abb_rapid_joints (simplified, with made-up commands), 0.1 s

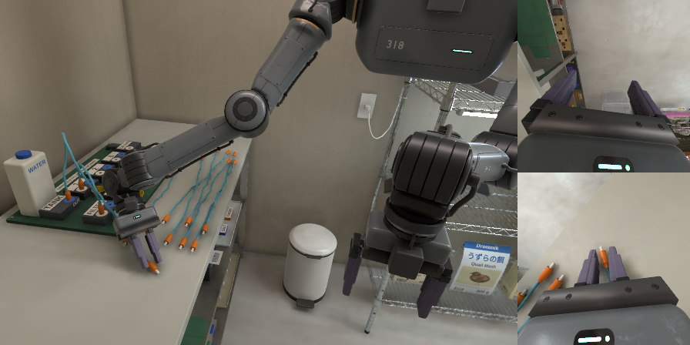R joints 36 15 81 41 26 -94 26, 440 -516 25, 38 60 -70, 84 -53 0, 22. L joints 32 -14 -32 74 20 -110 15, 534 -31 226, 0 0 -100, 0 100 0, 94. Torso joints 616. Base. Camera 905 -124 590, -84 -25 -48, -32 95 6
T_ROB_R: MoveAbsJ [35.7,14.8,80.6,41.3,26.4,-93.9,25.7], v10, fine, tool0;
T_ROB_R: g_MoveTo 21.6;
T_ROB_L: MoveAbsJ [32.4,-13.7,-32.1,74.2,20.2,-109.6,14.9], v10, fine, tool0;
T_ROB_L: g_MoveTo 94.0;
Set_torso [616.2];
Set_base [0.0,0.0,0.0];

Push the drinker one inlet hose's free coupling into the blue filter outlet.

T_ROB_R: MoveAbsJ [35.8,15.5,81.5,39.5,25.7,-92.4,25.8], v80, fine, tool0;
Set_base [0.1,0.0,0.0];
